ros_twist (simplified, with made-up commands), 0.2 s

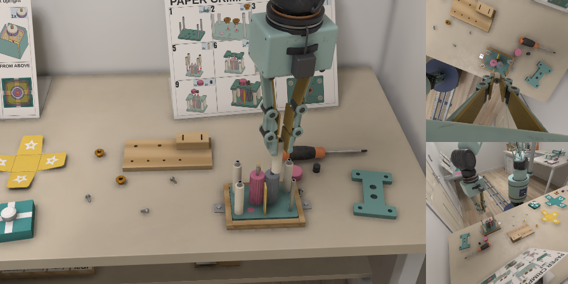R 492 -667 205, -1 3 -100, 25 -97 -3, 17. Base. Camera -322 -510 869, 77 -3 -63, -5 -100 0

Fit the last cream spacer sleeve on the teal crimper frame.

twist: {linear: {x: 0.005, y: -0.102, z: -0.052}, angular: {x: 0.00, y: 0.00, z: 0.00}}
gripper: {position: 0.009}
cmd_vel: {linear: {x: 0.000, y: 0.000}, angular: {z: 0.00}}
